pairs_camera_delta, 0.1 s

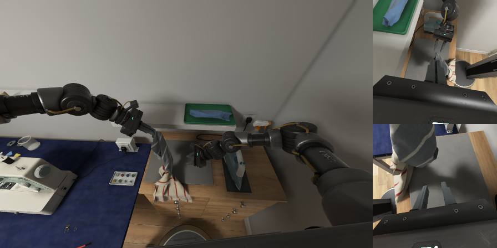R 14 210 727, -61 43 67, 6 -82 57, 33. L -157 35 569, 71 46 53, -6 80 -60, 2. Base. Head -5 45. Camera 1644, 0 -71 -71

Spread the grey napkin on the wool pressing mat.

R: position x=+15 y=-7 z=-8 rotation rx=-0.3 ry=-2.8 rz=+2.5 | L: position x=+0 y=+0 z=+0 grip=+1 | base forward=+0 left=+0 turn_left=+0.0
